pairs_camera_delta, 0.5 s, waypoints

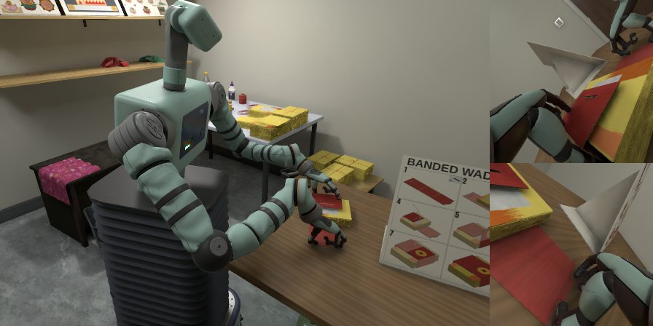R 235 245 908, -1 91 42, 97 11 -20, 28, tips 13 11 90, 13 68 91, 5 37 62. L 289 124 1092, 34 93 13, -70 16 70, 47, tips 12 1 104, 12 -81 104, 5 -37 62. Base. Camera 602, 1 -91 -42

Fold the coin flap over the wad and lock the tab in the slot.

R: position x=+0 y=+1 z=+0 grip=-8 thumb thumb_x=+1 thumb_y=+4 thumb_z=+0 index index_x=+1 index_y=-8 index_z=+0 middle middle_x=+0 middle_y=+0 middle_z=+0 | L: position x=+1 y=+3 z=+1 rotation rx=-0.2 ry=+0.1 rz=-0.2 grip=+3 thumb thumb_x=+3 thumb_y=+2 thumb_z=+0 index index_x=+0 index_y=+0 index_z=+1 middle middle_x=+0 middle_y=+0 middle_z=+0 | base forward=+0 left=+0 turn_left=+0.0
